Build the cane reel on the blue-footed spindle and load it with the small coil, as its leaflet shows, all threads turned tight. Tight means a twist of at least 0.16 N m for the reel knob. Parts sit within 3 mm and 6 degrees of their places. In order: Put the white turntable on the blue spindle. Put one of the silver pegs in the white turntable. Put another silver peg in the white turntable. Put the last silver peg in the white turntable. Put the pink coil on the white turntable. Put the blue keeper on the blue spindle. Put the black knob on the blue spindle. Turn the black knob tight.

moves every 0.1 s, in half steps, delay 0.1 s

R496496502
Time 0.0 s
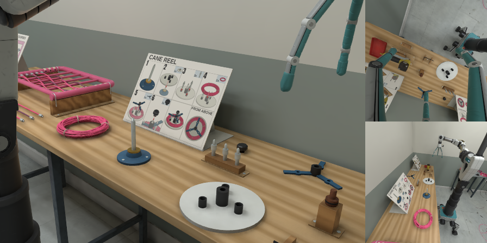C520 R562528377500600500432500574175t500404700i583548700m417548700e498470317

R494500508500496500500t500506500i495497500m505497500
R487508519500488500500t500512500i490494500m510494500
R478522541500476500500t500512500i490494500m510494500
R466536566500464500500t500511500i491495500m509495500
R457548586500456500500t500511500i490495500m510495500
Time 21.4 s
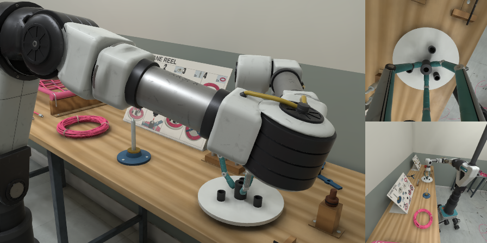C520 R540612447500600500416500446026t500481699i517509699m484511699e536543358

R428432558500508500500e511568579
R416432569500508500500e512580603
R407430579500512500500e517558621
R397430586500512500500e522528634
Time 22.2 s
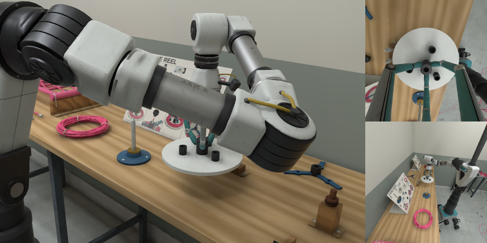C520 R514592469500600500410500456025t500481699i517509699m484511699e542553392

R388446589500522500500e501456642
R388448589500522500500i473485489m525483489e494446640
R388452589502520500500e488434634
R386456591502518500500e482422629
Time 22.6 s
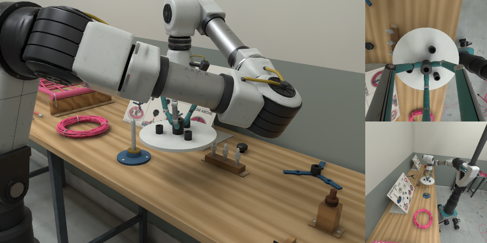C520 R495583485500600499405500468025t500481699i516510699m484510699e541545422

R386460591502516500500e474412625
R386464591500516500500e469404618
R388470589500514500500e461400610
R399480580500512500500e460406592
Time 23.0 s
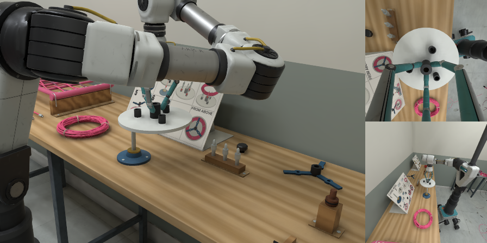C520 R478577499500600499403500476025t500481699i516510699m484510699e536531443

R414490569502510500500e462420574
R435502550502508502500e471440548
R456512533502506502500e482464527
R475516519e491488511
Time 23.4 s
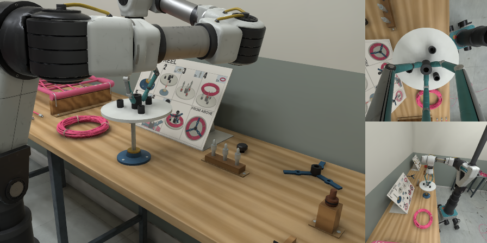C520 R466576509501600499402500481025t500481699i516510699m484510699e531521453

R488514507
R494508502502502500500
R496504500
hold
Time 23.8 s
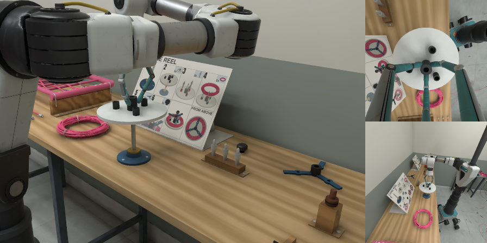C520 R463579512500600500402500483025t500481699i516510699m484510699e530520455

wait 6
R496496498
hold
hold
Rt500519494m526483488
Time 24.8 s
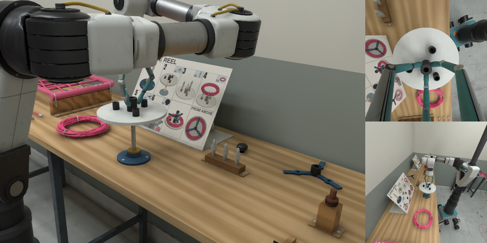C520 R463579512500600500401500483025t500481699i516510699m484510699e530520455

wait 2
R496506496498504502500
R496514494498506502500
R496526492498508502500
R498530496
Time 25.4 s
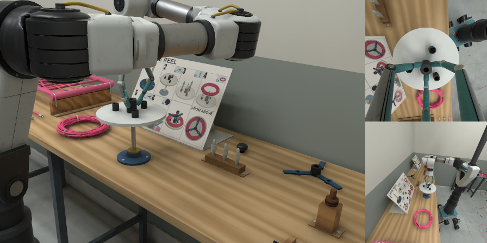C520 R463581511499600499401499485025t500481699i516510699m484510699e530521454

R498532498
R498534500500500500500
R496536498
R496540498
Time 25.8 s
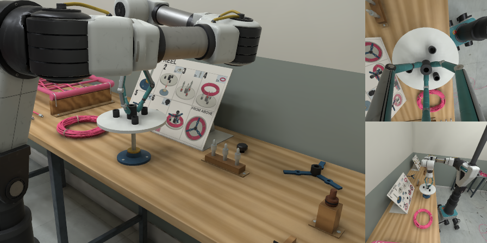C520 R463586511499600499401499487025t500481699i516510699m484510699e530523454

R496552498
R494564500
R494576498
R494580500i474486489m527486489
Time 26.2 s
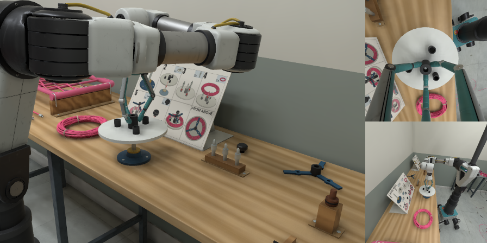C520 R464595511499600499401499487025t500480699i516509699m483509699e530527453

R494574498
R494564498
R494550500
R494536500
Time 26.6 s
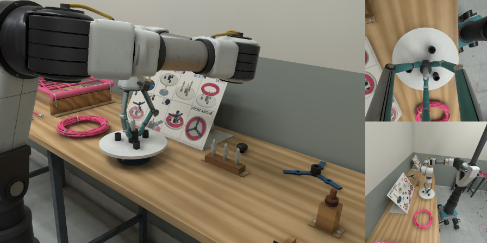C520 R464607511499600499401499486025t500480699i516509699m484509699e530535452

R494520500
hold
hold
hold
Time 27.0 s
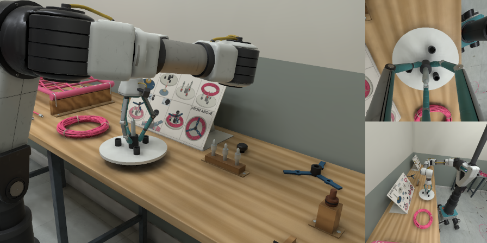C520 R464610511499600499401499486025t500480699i516509699m484509699e530536452

hold
Rt500510497i487493495m513492495
Rt500499500i500500501m500500501
R494496500i501501500m499501500
R494494500t500499500i501501500m499501500
R496484500t500499499i501501499m498501499
R496470498t500499500i502501500m498501500
R496442498t500494500i507505500m493504500
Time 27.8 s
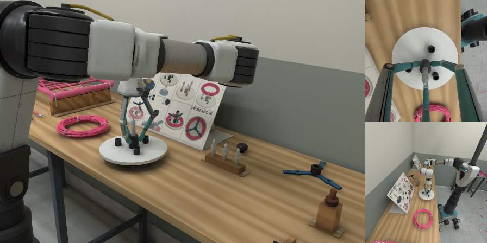C520 R463609511499600499401499486031t500476699i518510699m481510699e530535452

R498416500t500499500i499501500m501500500
R498392500t500507498i491495498m509495498
R500382498t500516496i480489494m519489494
R510390497500498500500t500502501i501500501m500500501
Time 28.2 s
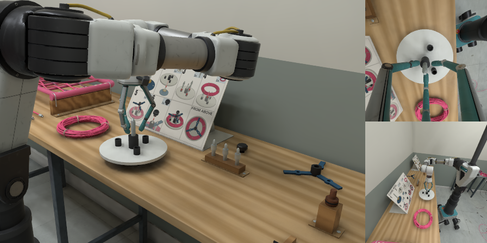C520 R463599511499600499401499486031t500476699i518510699m482510699e530531453

R528406498t500497502
R562434496500496500500
R594458496500494500500e540474436
R621482493500492500500m499501500
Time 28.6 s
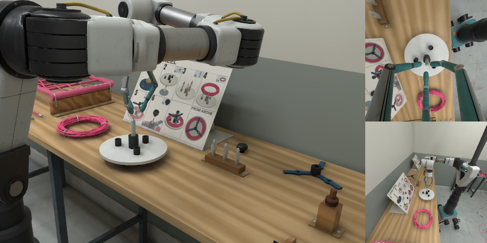C520 R467584511499600499401499485028t500479699i518510700m483510700e532524451

R635498492500492498500
R641514492500492498500
R641526492500490498500
R639536492500490498500
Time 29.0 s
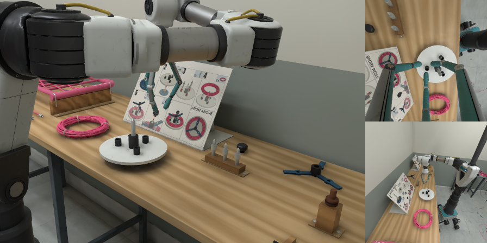C520 R489583510499600499402499481029t500479699i518510700m482511700e540523436

R637544492500488498500
R633552494500490498500
R629558494502490498500
R611560495502492498500
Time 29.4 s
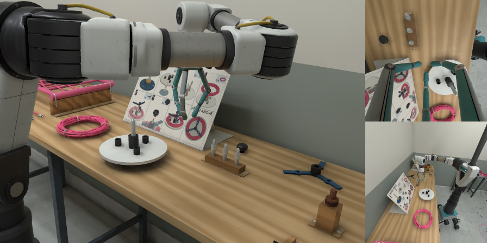C520 R508589509499600499403499476029t500479699i518510700m482511700e543525427

R593560494502492496500
R562554496
R538546496500496498500
R518534499
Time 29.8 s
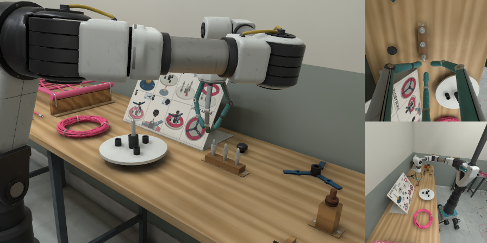C520 R525600508499600500404499471029t500479699i518510700m482511700e545529421

R508524498500498498500
hold
hold
hold
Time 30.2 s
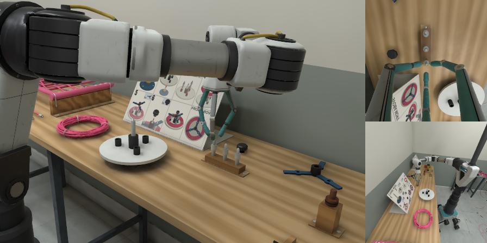C520 R527604508500600500405500470029t500479699i518510700m482511700e545530421

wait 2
R498508498
R500518496
R500536496
R500544496t500502500i497499500m503498500
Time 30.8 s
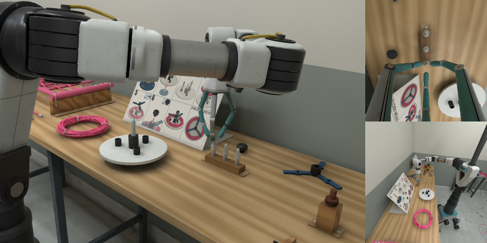C520 R528606508500600500405500470029t500479699i518510700m482511700e545531420

R500546498t500504500i495498500m505497500
R498538498t500504500i495497500
R498524498t500504500i495497500m505497500
Rt500504500i495497500m505497500
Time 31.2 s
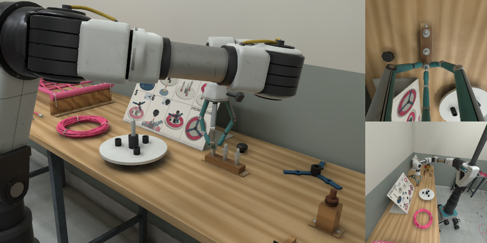C520 R528612507500600500405500470020t500483699i514508700m486508700e544533420

Rt500504500i495497500m505497500
Rt500501500i497498499m503498499
Rt500505498i491495496m509495496
Rt500510496i486492493m514492493
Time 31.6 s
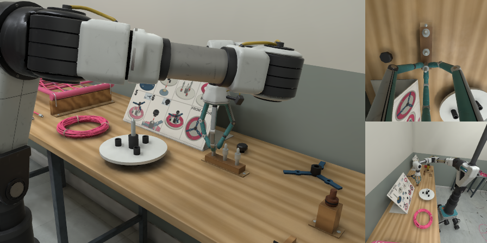C520 R528614507500600500405500470015t500485700i512506700m488506700e544534420

Rt500512495i484491493m516491493
hold
hold
R498484500t500511497
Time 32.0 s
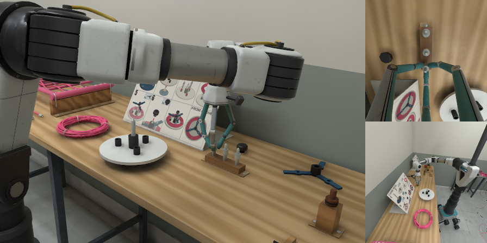C520 R528614507500600500405500470013t500486698i510506699m489506699e544534420

R496466500e502484498
R492438500e504472498
R484412501
R462394502
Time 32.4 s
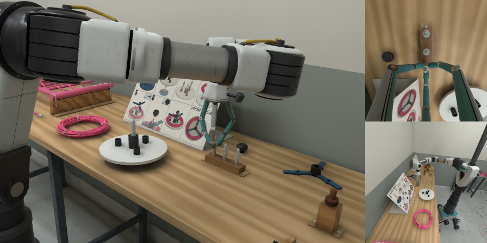C520 R528610507500600500405500470013t500486699i510506699m489506699e544532420

R440384504
R414388505500498500500
R397394506
R385406507
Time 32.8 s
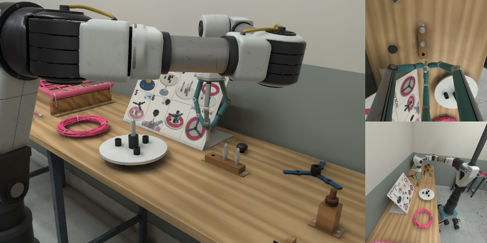C520 R519592508500600500405501470013t500486699i510506699m489506699e544525424

R377414509498498500500
R371426508498496502500
R365434510
R361444510500496500500e470472572
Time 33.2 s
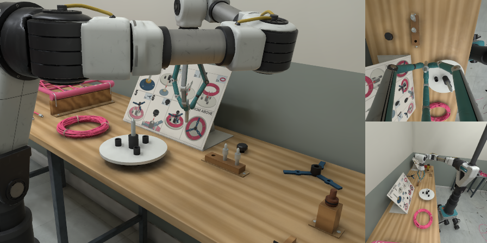C520 R500579510500600500405500468013t500486699i510506699m489506699e541520434

R357452509500496500500
R355464509500494500500
R353478509
R355500509500494502500
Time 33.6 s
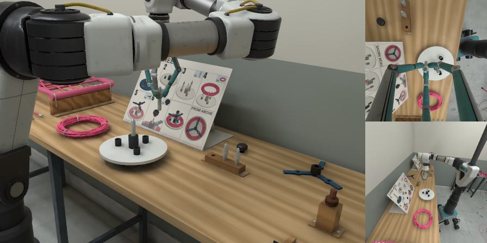C520 R479572511500600500406500466013t500486699i510506699m489506699e534516448

R359520510
R375550507500496500500
R397576506500496500500
R430592502i485492494m514490494
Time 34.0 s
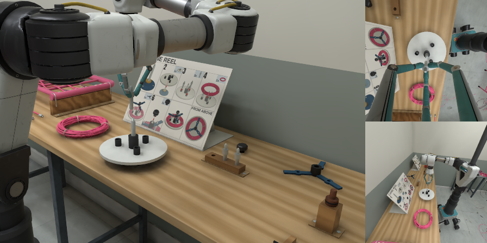C520 R460575513500600500407500464013t500486699i510506699m489506699e527517458

R458596501
R480582499500498502500
R492566500
R496546498500498500500
